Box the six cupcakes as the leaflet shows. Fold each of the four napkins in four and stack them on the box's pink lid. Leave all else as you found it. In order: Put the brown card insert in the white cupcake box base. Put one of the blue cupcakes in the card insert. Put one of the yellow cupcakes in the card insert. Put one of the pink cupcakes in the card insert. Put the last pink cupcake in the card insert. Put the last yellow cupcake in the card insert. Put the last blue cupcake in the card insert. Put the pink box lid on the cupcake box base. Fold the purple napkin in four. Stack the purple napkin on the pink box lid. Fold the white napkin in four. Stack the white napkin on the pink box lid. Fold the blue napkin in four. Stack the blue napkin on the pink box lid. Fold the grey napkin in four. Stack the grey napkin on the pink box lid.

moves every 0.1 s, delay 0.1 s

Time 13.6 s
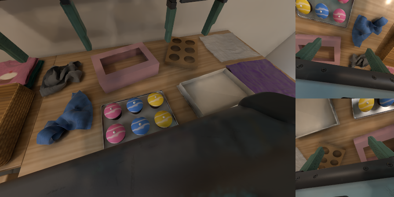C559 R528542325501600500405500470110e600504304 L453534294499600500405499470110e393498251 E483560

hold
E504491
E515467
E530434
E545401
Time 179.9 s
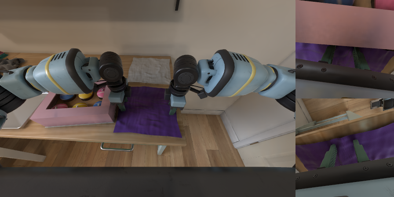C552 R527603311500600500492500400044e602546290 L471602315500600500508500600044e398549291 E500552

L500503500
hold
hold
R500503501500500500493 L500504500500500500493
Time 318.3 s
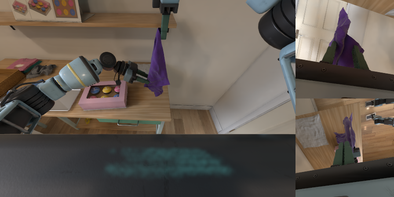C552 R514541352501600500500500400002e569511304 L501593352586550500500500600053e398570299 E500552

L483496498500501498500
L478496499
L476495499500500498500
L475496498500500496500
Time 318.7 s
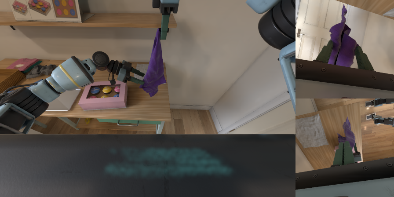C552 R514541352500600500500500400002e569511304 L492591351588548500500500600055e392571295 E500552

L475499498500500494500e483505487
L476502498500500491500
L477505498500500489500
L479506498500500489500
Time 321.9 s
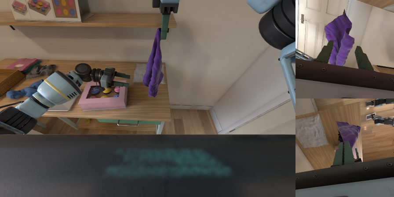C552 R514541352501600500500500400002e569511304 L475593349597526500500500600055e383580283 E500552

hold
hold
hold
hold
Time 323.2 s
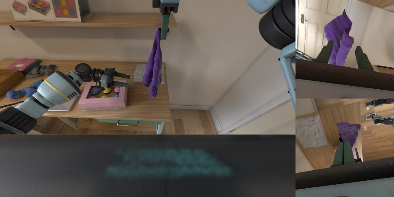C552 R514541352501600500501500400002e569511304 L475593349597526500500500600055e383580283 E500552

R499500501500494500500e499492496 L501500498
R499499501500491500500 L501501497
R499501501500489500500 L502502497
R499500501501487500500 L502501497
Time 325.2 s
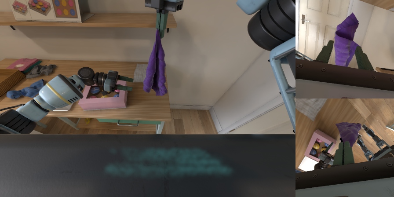C552 R512541355500600500582500442002e564512305 L481594344597526500500500600055e383582281 E500552

R499500501500486500500 L504500499
R499500501501486500500e500498499 L503500499
R499499500501487500500 L503500499
R499500500500487500500 L504500498
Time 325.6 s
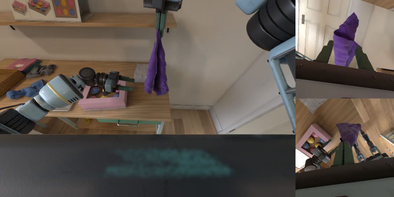C552 R511541355500600501592500461002e564512305 L482594343597526500500500600055e383581282 E500552

R498501501500487500500 L504501498
R498500501500487500500 L504500499
R499500501500487500500 L504500499
R499500500500487500500 L504500499
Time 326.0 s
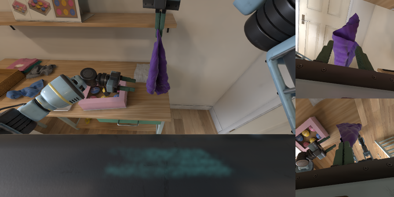C552 R511541355500600500598500480002e563513305 L484594342597526500500500600055e383581282 E500552

R498500500500486500500 L504500499
R498500501500486500500 L504500499
R499500501500487500500 L504500499
R499500501501487500500 L504500498
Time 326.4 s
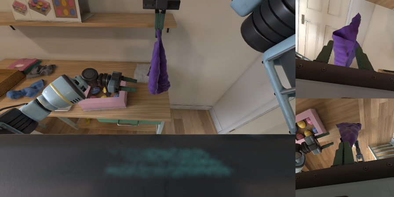C552 R510541356500600500600500501002e562513305 L486595342597526500500500600055e384582282 E500552

R499500500501488500500 L503500498
R499500500500490500500 L502501499
R499500501500493500500 L502500500
R500500501500496500500
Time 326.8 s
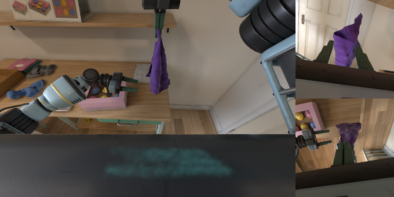C552 R509541356500600500599500516002e561514306 L487595341597526500500500600055e384582283 E500552

R500500500 L501500500
hold
hold
hold
R500500500501500500500e503496499
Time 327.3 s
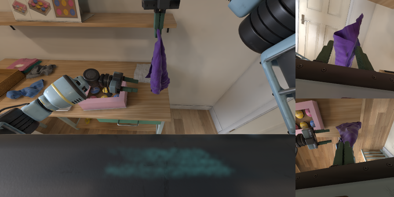C552 R509541356500600500599500517002e561514306 L487595341597526500500500600055e384582283 E500552

R500500501503500500500
R500499501506500501500
R500498501509500502500
R500498501511500502500
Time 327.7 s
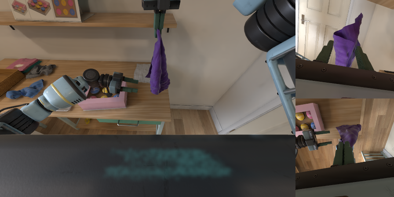C552 R509541356499600507598500517002e566512305 L487594341597526500500500600055e384582282 E500552

R500498502513500502500
R499498502513500503500
R500498502513500503500
R500498502513500503500
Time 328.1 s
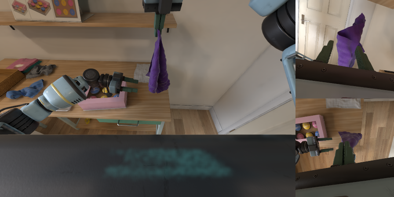C552 R509540357495596526598500517002e575512304 L487594341597526500500500600055e384582282 E500552

R500498502513500503500
R499498502512499502500
R499498502512500502500e513497495
R499497502513500502500
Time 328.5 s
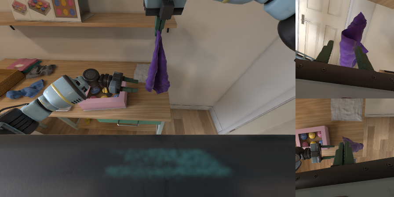C552 R509539358492589544598500518002e581512302 L487594341597526500500500600055e384582282 E500552

R500497501513500502500
R500499501513500503500
R500498501513500503500
R500498501513500502500
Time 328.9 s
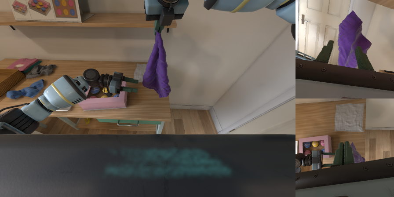C552 R509538358489578561598500518002e587512301 L487595341597526500500500600055e384582283 E500552

R500498501513500502500
R500499501513500503500
R500499501513500503500
R500498501513500502500
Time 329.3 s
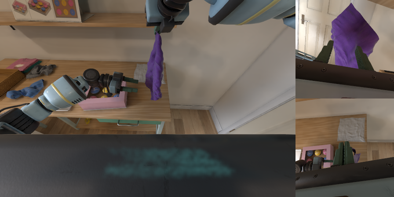C552 R509538359486564575598500518002e591514300 L487595341597526500500500600055e384582283 E500552

R500498501513500502500
R500498501513500502500
R500499501512500502500
R500499500511500502500
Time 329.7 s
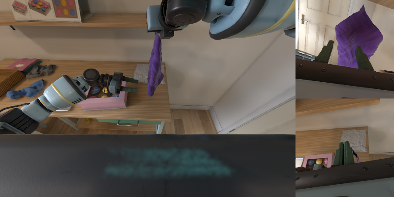C552 R509537359484548587598500518002e594516300 L487595341597526500500500600055e384582283 E500552

R500498500510500502500
R500498500507500502500e502500499
R500500500504501501500
hold
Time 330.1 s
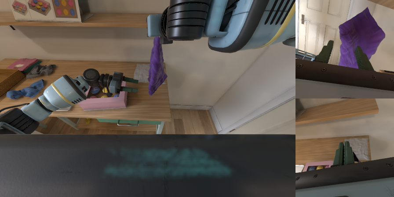C552 R509536359483536592598500518002e595517300 L487595341597526500500500600055e384582283 E500552

R500500500501500500500
hold
hold
hold
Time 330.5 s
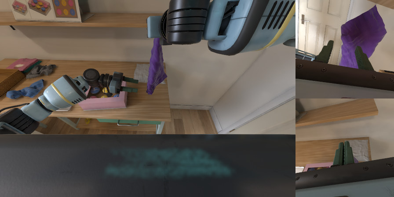C552 R509536359483534592598500518002e595517300 L487595341597526500500500600055e384582283 E500552

hold
hold
hold
hold
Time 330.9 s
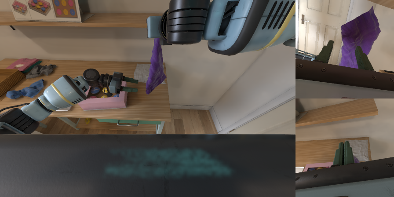C552 R509536359483534592598500518002e595517300 L487595341597526500500500600055e384582283 E500552

hold
hold
hold
hold
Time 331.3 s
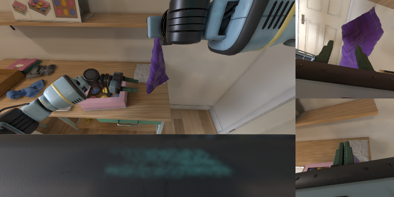C552 R509536359483534592598500518002e595517300 L487595341597526500500500600055e384582283 E500552

hold
hold
hold
hold
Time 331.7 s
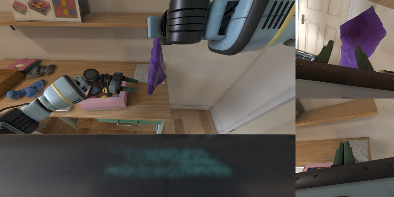C552 R509536359483534592598500518002e595517300 L487595341597526500500500600055e384582283 E500552

hold
hold
hold
hold
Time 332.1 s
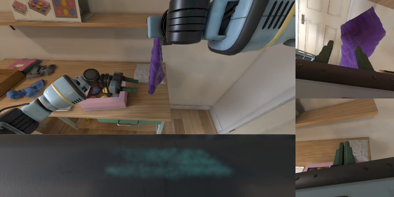C552 R509536359483534592598500518002e595517300 L487595341597526500500500600055e384582283 E500552

hold
hold
hold
hold
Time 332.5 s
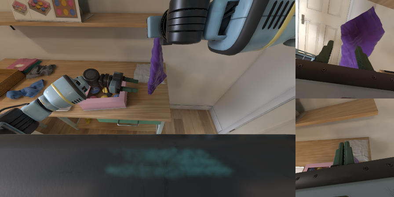C552 R509536359483534592598500518002e595517300 L487595341597526500500500600055e384582283 E500552

hold
hold
hold
hold
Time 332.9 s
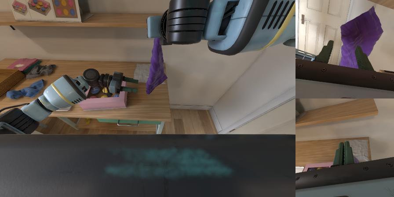C552 R509536359483534592598500518002e595517300 L487595341597526500500500600055e384582283 E500552

hold
hold
hold
hold
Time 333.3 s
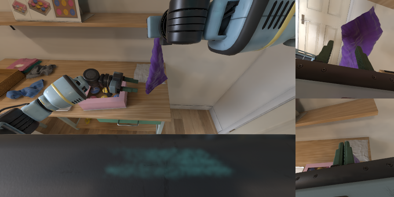C552 R509536359483534592598500518002e595517300 L487595341597526500500500600055e384582283 E500552

hold
hold
hold
hold
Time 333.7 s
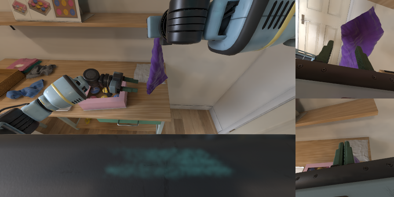C552 R509536359483534592598500518002e595517300 L487595341597526500500500600055e384582283 E500552

hold
hold
hold
hold
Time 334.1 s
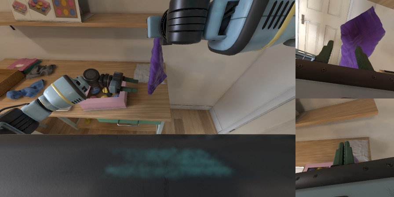C552 R509536359483534592598500518002e595517300 L487595341597526500500500600055e384582283 E500552

hold
hold
R500500500500499498500 L499500500
R500500500500498496500 L498500500
R500500499501498494500 L497500501500501500500
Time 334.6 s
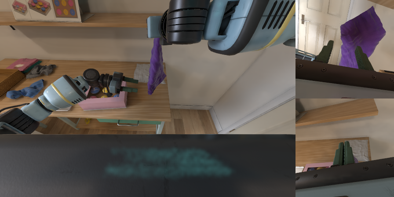C552 R509536359483535592598498519002e595516300 L487595341597526500500500600055e384582282 E500552

R500500499502497491500 L496499502500502499500
R499500499503495488500 L495499502500502499500
R499500499503495486500 L495499502500502499500
R499499499502495485500 L495499502500502499500
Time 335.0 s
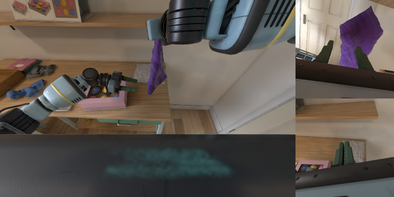C552 R509536359483534592596483524002e594514299 L485594342597525497503500600055e384582283 E500552

R499499499502495486500 L494499502500502500500
R499500499503495486500 L494499502500502500500
R499500498503494485500 L494499503500502499500
R499499499503494485500 L494499502500502499500
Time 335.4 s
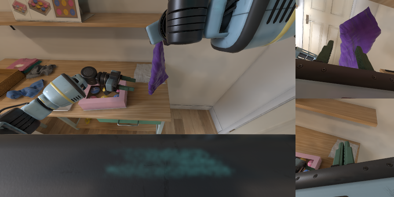C552 R508536358484534592587461530002e594510297 L482594343597524494506500600055e385582283 E500552

R500499499503495486500 L494500502500502499500
R500499499502495486500 L494500502500502500500
R499500499502495486500 L495499502500502500500
R499499499503495486500 L495498503500502499500
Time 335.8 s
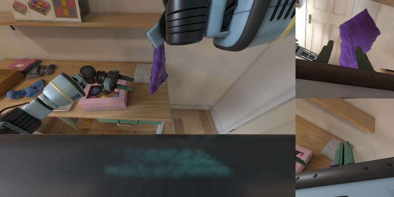C552 R508535358483535592574442535002e593506296 L480594344597524491509500600055e385582284 E500552

R499500499503494486500 L495499502500502499500
R500499499503494486500 L494499502500502499500
R500499499502495486500 L494499502500502499500
R499500498502495485500 L494499502500502500500
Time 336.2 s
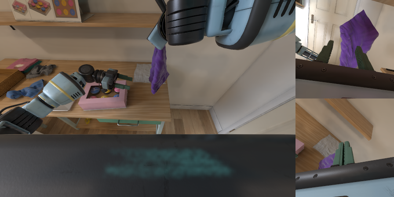C552 R508535358483534592556426538002e592503294 L477593345597522488512500599055e386582284 E500552

R499500499503495485500 L494499502500502500500
R499499499503495486500 L494499502500502499500
R499499499503495486500 L495500502500502499500
R500500499502495487500 L495499502500502500500
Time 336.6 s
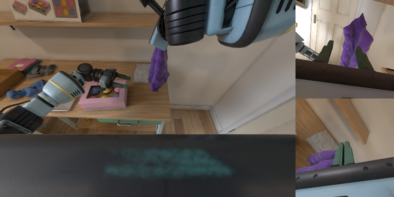C552 R508535357483534592535415538002e591500292 L475593346597521485515500599055e387582285 E500552

R500500499502496489500 L496499502500502500500
R500500499501497493500 L497500501
R499500499501498496500
R500500500 L499500500
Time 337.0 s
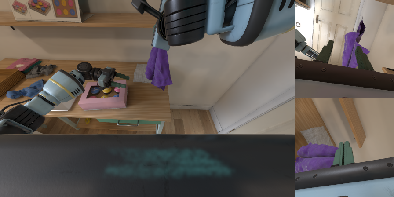C552 R508535357483535592521410538002e590498291 L473593347596521483517500599055e388582286 E500552

R500500500500500499500 Le499497501
hold
hold
hold
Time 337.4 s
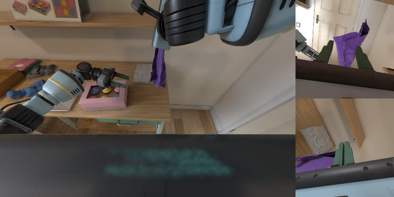C552 R507535357483534592519409537002e590498291 L473593347596521483517500599055e387581286 E500552

hold
hold
hold
hold
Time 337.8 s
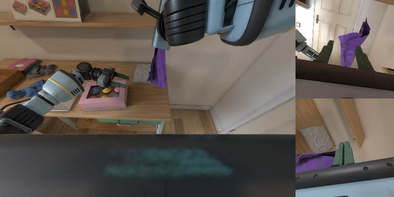C552 R507535357483535592519409537002e590498291 L473593347596521483517500599055e387581286 E500552

hold
hold
hold
hold
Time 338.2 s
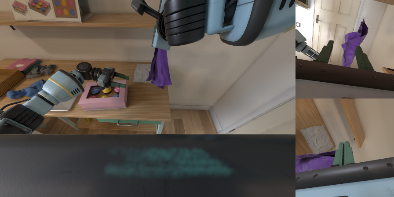C552 R507535357483535592519409537002e590498291 L473593347596521483517500599055e387581286 E500552

hold
hold
hold
hold
